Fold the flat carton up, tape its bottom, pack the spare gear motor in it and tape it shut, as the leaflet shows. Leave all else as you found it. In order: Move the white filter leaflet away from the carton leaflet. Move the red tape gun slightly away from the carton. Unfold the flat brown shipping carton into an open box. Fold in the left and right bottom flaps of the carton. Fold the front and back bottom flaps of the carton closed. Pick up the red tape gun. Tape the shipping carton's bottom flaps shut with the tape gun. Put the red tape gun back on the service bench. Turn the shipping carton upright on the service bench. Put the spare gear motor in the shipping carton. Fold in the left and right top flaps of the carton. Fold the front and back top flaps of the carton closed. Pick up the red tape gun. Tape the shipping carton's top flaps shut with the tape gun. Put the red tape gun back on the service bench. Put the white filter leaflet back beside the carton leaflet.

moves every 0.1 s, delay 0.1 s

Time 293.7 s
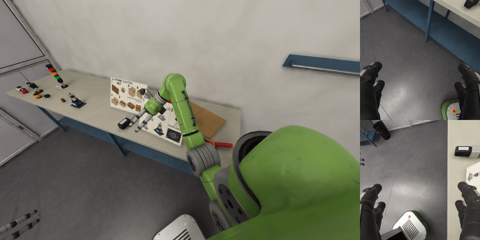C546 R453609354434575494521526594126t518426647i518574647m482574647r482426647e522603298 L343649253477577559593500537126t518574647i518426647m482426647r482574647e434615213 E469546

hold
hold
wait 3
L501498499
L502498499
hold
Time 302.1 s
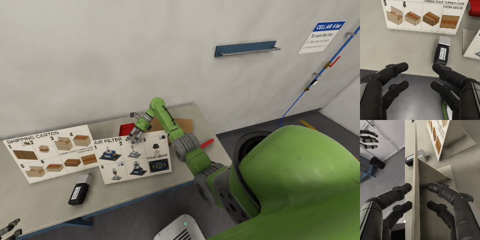C546 R429648351437561452484550585023t518480647i518519647m482519647r482478647e508610314 L344649251477579557593500537041t518528647i518472647m482472647r482528647e434615213 E469546

Rt500506500i500494500m500495500
Rm500495500
Rt500505500i500495500m500495500
R501499500t500500499i500494500m500495500
Ri500494500m500495500
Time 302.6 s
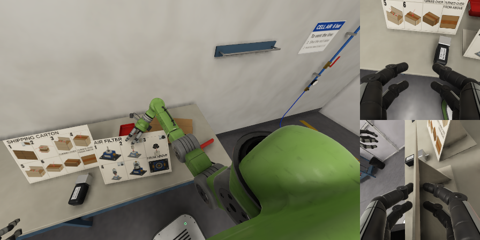C546 R429648351437561452484550585011t518485647i518512647m482512647r482478647e508611314 L344649251477579557593500537041t518528647i518472647m482472647r482528647e434615213 E469546

Ri500494500m500495500
Ri500495500m500494500
Rt500505498i500494497m500494497r500506498
Rt500516494i500481489m500481489r500522492
Rt500526486i500468476m500468476r500536481
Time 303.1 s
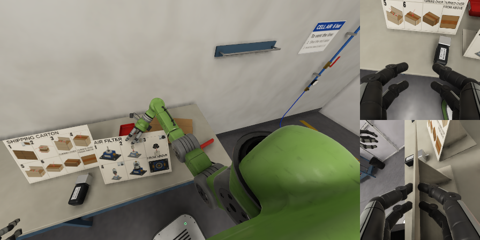C546 R429648351437561452484550585001t518485646i518503645m482503645r482481645e508611314 L344649251477579557593500537041t518528647i518472647m482472647r482528647e434615213 E469546

Rt500531481i500462467m500463469r500539474
Rm500464470r500535477
hold
Rm500465471
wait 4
R502498500
hold
hold
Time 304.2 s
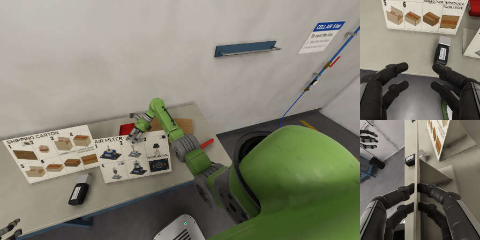C546 R429648351437561452484550585000t518489644i518501644m482501643r482488643e508611314 L344649251477579557593500537041t518528647i518472647m482472647r482528647e434615213 E469546

hold
R502496499
R502492499
R502486498
R501482496
R500477489500499500500
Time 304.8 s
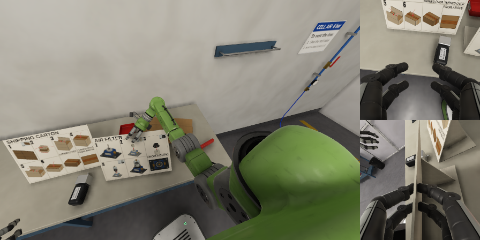C546 R429645351437561452484550585000t518489645i518501643m482501643r482488643e508610314 L344649251477579557593500537041t518528647i518472647m482472647r482528647e434615213 E469546

R500475482499498500500e499496491
R499473474499497500500i500464469m500466472e500499489
R498473471499496500500e499498488
R494475471
R488478473499497500500
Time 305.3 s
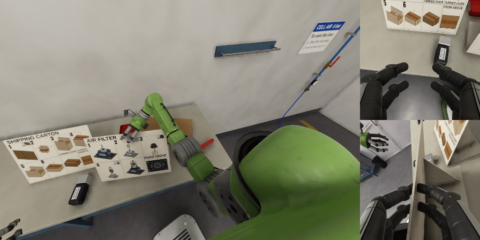C546 R428634341438561451481550585000t518489645i518501643m482501643r482488643e508609308 L344649251477579557593500537041t518528647i518472647m482472647r482528647e434615213 E469546

R479483477499497500500
R471486482
R466489485499498500500
R465489486
R466490486500499500500
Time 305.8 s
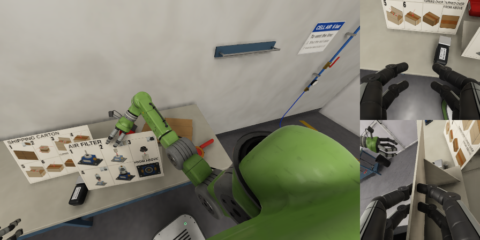C546 R414626330441561447478550583000t518489645i518500643m482501643r482488643e499605306 L344649251477579557593500537041t518528647i518472647m482472647r482528647e434615213 E469546

R469491486
R477492489500499501500
R486494493
R494496497
Rt500530481i500464471m500466474r500535477
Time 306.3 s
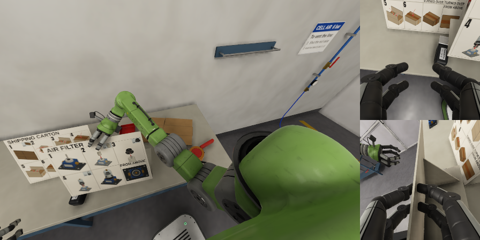C546 R402623325442561446476550583000t518489645i518500643m482501643r482488643e493601306 L344650251477579557593500537041t518528647i518472647m482472647r482528647e434615213 E469546

hold
hold
hold
hold
B500501500
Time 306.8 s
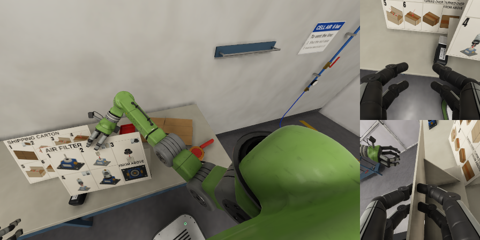C546 R401622324442561446476550583000t518489645i518501643m482501643r482488643e492601306 L344649251477579557593500537041t518528647i518472647m482472647r482528647e434615213 E469546

B502506500
B503512500
B505519500
B507525500
B509532500
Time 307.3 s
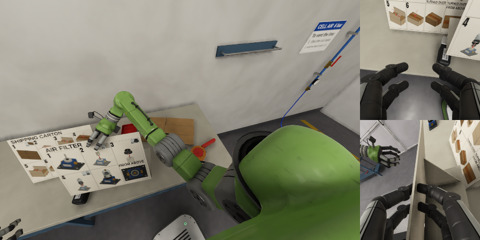C546 R400622324441561446476550583000t518489645i518501643m482501643r482488643e492601306 L343649251477579557593501537041t518528647i518472647m482472647r482528647e434615213 E469546

B510537500
B511542500
B512547500
B513551500
B514555500
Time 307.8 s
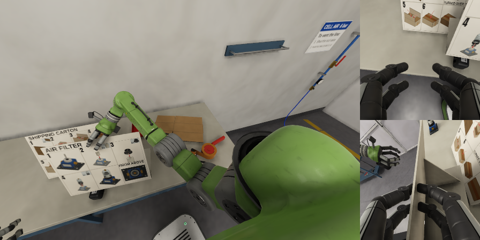C546 R401622324441561446476550583000t518489645i518501643m482501643r482488643e494601307 L344649251477579557593500537041t518528647i518472647m482472647r482528647e436615213 E469546

L500500499 B515558500
B516561500
B517563500
B517564500
B517564500
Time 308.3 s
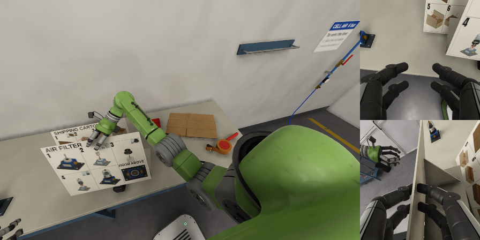C546 R401622325442561446476550583000t518489645i518501643m482501643r482488643e496601307 L344650251477579557593500537041t518528647i518472647m482472647r482528647e437615214 E469546

B517564500
B517563500
B516562500
B515559500
B515556500
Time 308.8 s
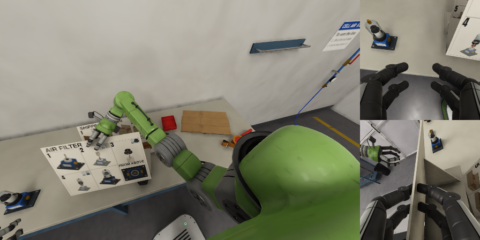C546 R401623324442561447476550583000t518489645i518501643m482501643r482488643e496601307 L344650251477579557593500537041t518528647i518472647m482472647r482528647e438615214 E469546

Rt500530480m500467475r500535476 B514553500
B513549500
B511544500
B510538500
B509533500
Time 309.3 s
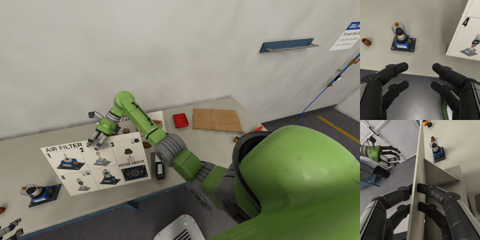C546 R401623325442561447476550583000t518489644i518501643m482501643r482488643e496601307 L345650251478579557593500537041t518528647i518472647m482472647r482528647e437615214 E469546

B508527500
B506521500
B503515500
B502508500
hold
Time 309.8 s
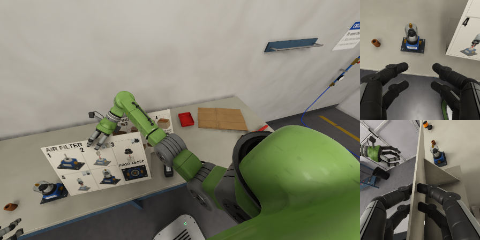C546 R402623325442561447476550583000t518489644i518501643m482501643r482488643e494601306 L345650251478579557593500537041t518528647i518472647m482472647r482528647e436615213 E469546

hold
hold
hold
Ri500465472
hold
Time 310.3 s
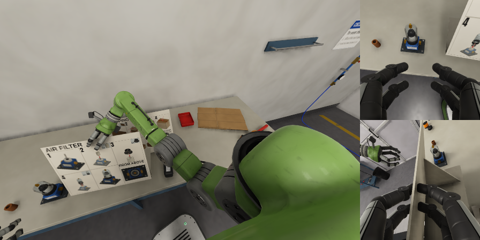C546 R401622324441561446476550583000t518489644i518501643m482501643r482488643e492601306 L344649251477579557593500537041t518528647i518472647m482472647r482528647e434615212 E469546

hold
hold
hold
hold
hold
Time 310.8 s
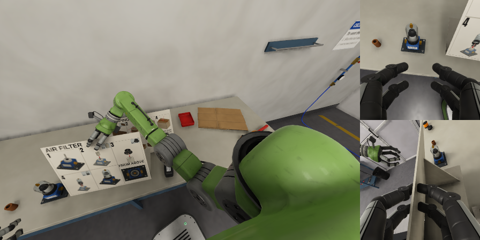C546 R401622325442561447476550583000t518489644i518501643m482501643r482488643e493601306 L344650251477579557593500537041t518528647i518472647m482472647r482528647e434615213 E469546

hold
hold
hold
hold
R501503499
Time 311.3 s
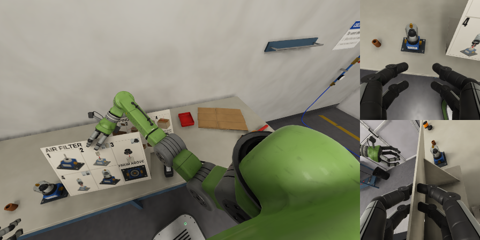C546 R401623324442561447476550583000t518489644i518501643m482501643r482488643e493601306 L344650251477579557593500537041t518528647i518472647m482472647r482528647e434615213 E469546

R498508499499499500500t500530479m500468476r500536475
R494516499
R491523499498498501500
R490528498498498501500
R489529498498498501500
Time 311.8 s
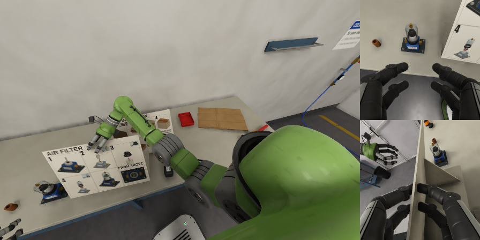C546 R397631324443560444474552582000t518489644i518501643m482501643r482489643e490602307 L344650251477579557593500537041t518528647i518472647m482472647r482528647e434615213 E469546

R490528498498499500500
R492525498498499500500
R496520499
R499516500500500501500
R501513500
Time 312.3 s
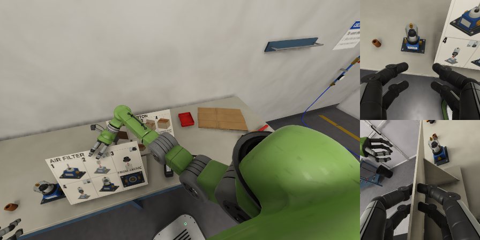C546 R392644323444558441472554579000t518489644i518501643m482501643r482489643e486604309 L344650251477579557593500537041t518528647i518472647m482472647r482528647e434615213 E469546

R502510499
R502507499
R502504499
hold
hold
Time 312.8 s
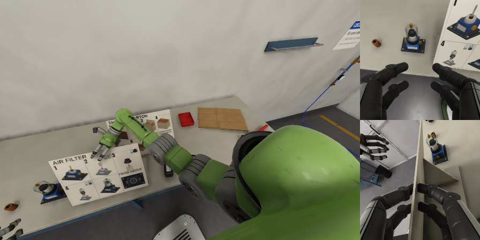C546 R392649323443558441471554580000t518489644i518501643m482501643r482489643e486605309 L344650251477579557593500537041t518528647i518472647m482472647r482528647e434615213 E469546

hold
R502500499t500524486i500472481m500475484r500529483
Rt500509496i500489495m500491496r500511496
Rt500499500i500499500m500500501r500500501
Rt500499500i500501500m500501500r500499500
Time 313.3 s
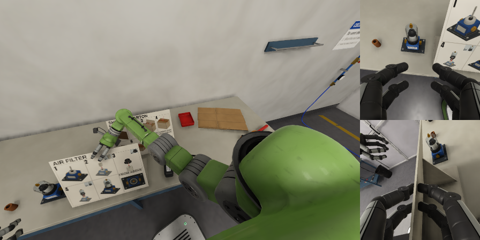C546 R392649323444558441472554579000t518488645i518502644m482502644r482488644e486605309 L344650251477579557593500537041t518528647i518472647m482472647r482528647e434615213 E469546

Rt500499499i500501499m500501499r500499499
Rt500499499i500501499m500502499r500499499
Rt500494500i500507500m500508500r500494500
Rt500486502i500523502m500522502r500485502
Rt500484502i500525502m500524502r500483502
Rm500518502r500488502
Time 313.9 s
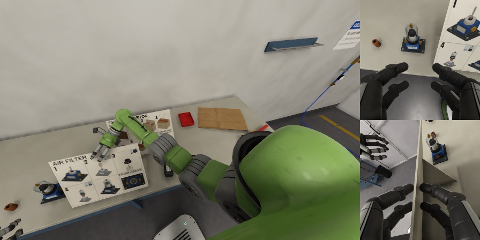C546 R392649323444558441472554580015t518480645i518511645m482511644r482480644e486605310 L344650251477579557593500537041t518528647i518472647m482472647r482528647e434615213 E469546

Rt500496501i500509501m500510501r500495501
Rr500500501
hold
hold
hold
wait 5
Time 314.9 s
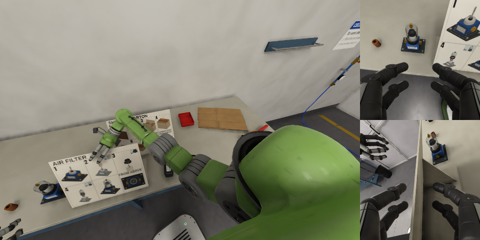C546 R392649323444558441472554579044t518470647i518530647m482530646r482470647e486605309 L344650251477579557593500537041t518528647i518472647m482472647r482528647e434615213 E469546

R502499500
R505496502
R508493505
R512488511
R516484515
R518480515
R519477512
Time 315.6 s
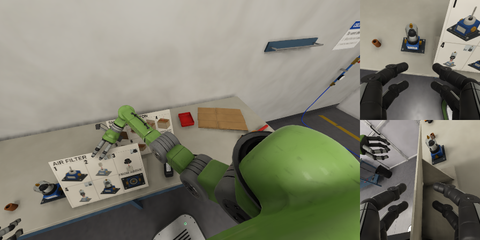C546 R396645328443558441472553580044t518470647i518530647m482530646r482470647e488604311 L344650251477579557593500537041t518528647i518472647m482472647r482528647e434615213 E469546

R519470503
R518463494
R520460488501501499500e513499489
R524462489502504498500t500497500i500502500m500502500r500497500
R532472500504509497500t500495500i500505500m500505500r500495500
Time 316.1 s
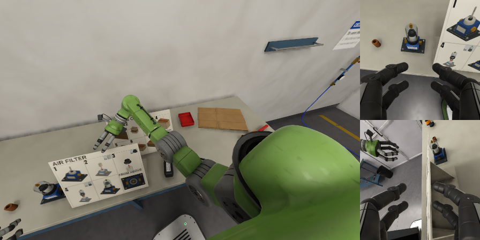C546 R405629329443558442473553581044t518470647i518530647m482530646r482470647e494602309 L344650251477579557593500537041t518528647i518472647m482472647r482528647e434615213 E469546

R539483514506514495500r500495500
R545491524508517494500
R547494528509519493500
R548496530509520493500
R548496529509521493500
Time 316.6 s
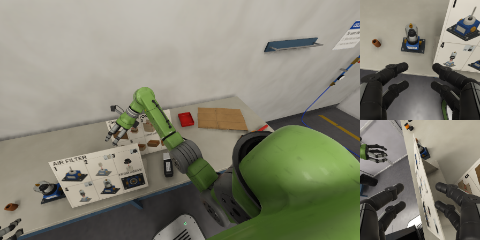C546 R424621337436569466499543590054t518465647i518535647m482535646r482465647e508606301 L344650251477579557593500537041t518528647i518472647m482472647r482528647e434615213 E469546

R548496529510521493500e521508488
R547496529510521493500
R547496530510520492500
R547495530510521492500
R547496530510521493500
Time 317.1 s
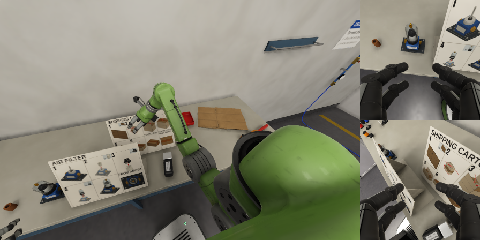C546 R448618353439579502537526589054t518465647i518535647m482535646r482465647e519608295 L344648251477579557593500537041t518528647i518472647m482472647r482528647e433615213 E469546

R546497530510521493500
R545497529510521493500
R542497527510519493500
R533498521508515494500
R523499514505510496500
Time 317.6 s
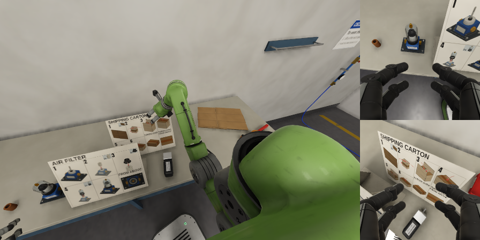C546 R471616369455582535568506573054t518465647i518535647m482535646r482465647e525611291 L344648251477579557593500537041t518528647i518472647m482472647r482528647e433615213 E469546

R512499507502506498500
hold
hold
hold
hold
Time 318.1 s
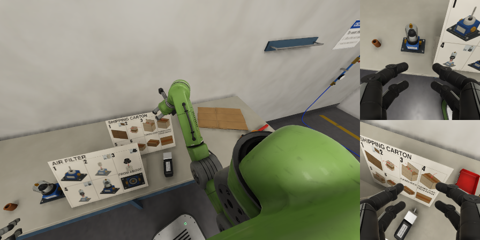C546 R477616373462582543575501566054t518465647i518535647m482535646r482465647e525611290 L344649251477579557593500537041t518528647i518472647m482472647r482528647e433615213 E469546

R501500499
R501501499
hold
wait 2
B500499500
B499494498
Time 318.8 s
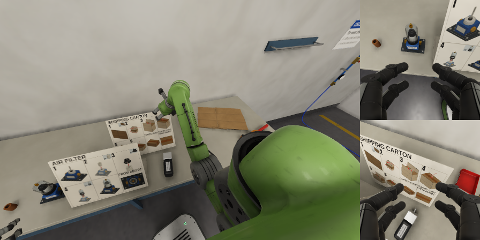C546 R477616373462582543575501566054t518465647i518535647m482535646r482465647e525612290 L344649251477579557593500537041t518528647i518472647m482472647r482528647e434615213 E469546

R501499500 B498487496
B497479494
B496472493
B495466491
B494460489
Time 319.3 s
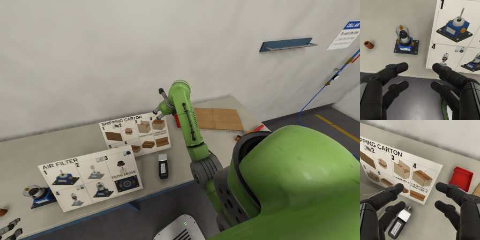C546 R477616374462582543575500566054t518465647i518535647m482535646r482465647e527612291 L345649252477579557593500537041t518528647i518472647m482472647r482528647e435615213 E469546

B493454487
B492448486
B492444485
B491440484
R503500500 B490436483
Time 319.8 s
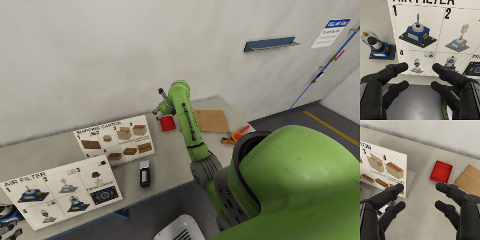C546 R477616373462582543575500566054t518465647i518535647m482535646r482465647e523612290 L344649252478579557593500537041t518528647i518472647m482472647r482528647e432615212 E469546

B489433482
B489431481
B489430480
B489429481
B489429481
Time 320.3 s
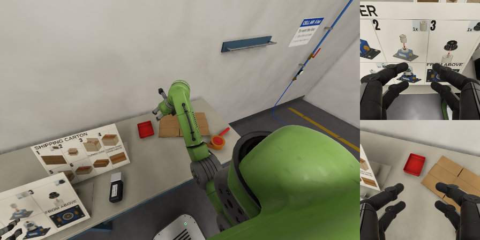C546 R477616373462582543575501566054t518465647i518535647m482535646r482465647e521612289 L344648251477579557593500537041t518528647i518472647m482472647r482528647e430615211 E469546

B489430481
B490431481
B490433482
B490436483
B491441483
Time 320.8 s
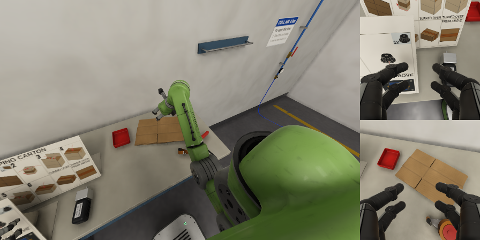C546 R476616373462582543575501566054t518465647i518535647m482535646r482465647e522612289 L344648251477579557593500537041t518528647i518472647m482472647r482528647e430615211 E469546

B492445484
B492450486
B493455488
B494460490
B495467491
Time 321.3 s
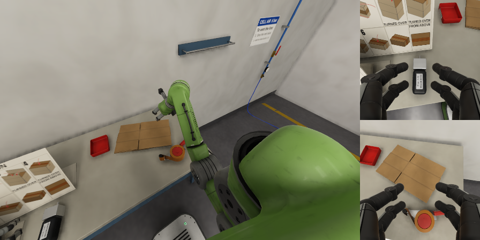C546 R476616373462582543575501566054t518465647i518535647m482535646r482465647e522612289 L343648251477579557593500537041t518528647i518472647m482472647r482528647e431615211 E469546

B496474493
B498481494
B499487497
hold
hold
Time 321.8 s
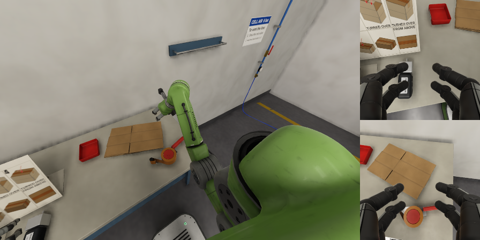C546 R476616373462582542575501566054t518465647i518535647m482535646r482465647e524612290 L343648251477579557593500537041t518528647i518472647m482472647r482528647e432615212 E469546

hold
hold
hold
hold
hold
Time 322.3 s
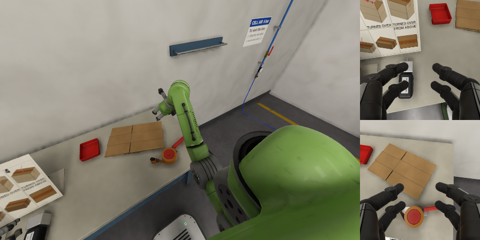C546 R477616373462582543575500566054t518465647i518535647m482535646r482465647e526612291 L344649252477579557593500537041t518528647i518472647m482472647r482528647e434615213 E469546

hold
hold
hold
hold
hold
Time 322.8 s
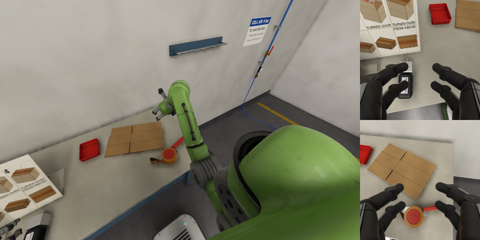C546 R476616373462582543575501566054t518465647i518535647m482535646r482465647e525612290 L344649251477579557593500537041t518528647i518472647m482472647r482528647e433615213 E469546

hold
hold
hold
hold
R501504499e500505500 L501504499e500505500
R501512499e500513500 L501512499e500513500
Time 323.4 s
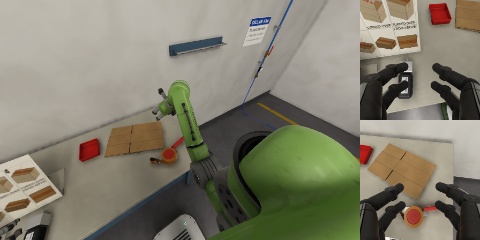C546 R476616373462582543575501566054t518465647i518535647m482535646r482465647e525612290 L344648251477579557593500537041t518528647i518472647m482472647r482528647e433615213 E469546

R501521499e500520500 L501520499e500520500
R501523500e500523500 L501523500e500523500
R501522500e500523501 L501522500e500523500
R501517499e499519501 L501517500e499520500
R501508499 L501508499
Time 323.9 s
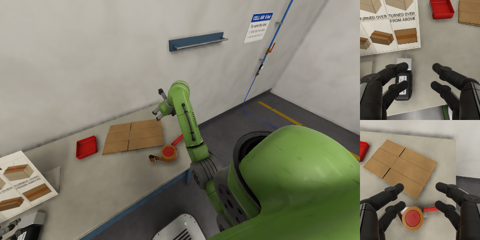C546 R476617373462582543575501566054t518465647i518535647m482535646r482465647e525611290 L344649251477579557593500537041t518528647i518472647m482472647r482528647e434614213 E469546

hold
hold
hold
hold
E501500
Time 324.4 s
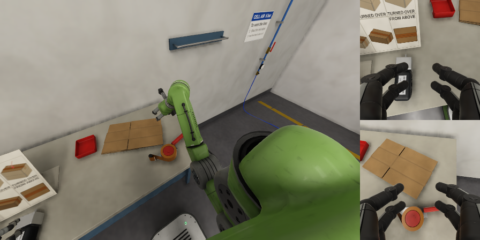C546 R476616373462582543575501566054t518465647i518535647m482535646r482465647e525612291 L344649251477579557593500537041t518528647i518472647m482472647r482528647e433615213 E469546

E516509
E543524
E571540
E585547
E574542
R501500499
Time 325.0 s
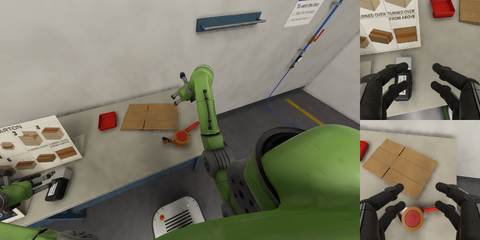C553 R509614377472582550588501548054t518465647i518535647m482535646r482465647e539609285 L353646287491579561599500515041t518528647i518472647m482472647r482528647e432612230 E481553

hold
hold
hold
hold
hold
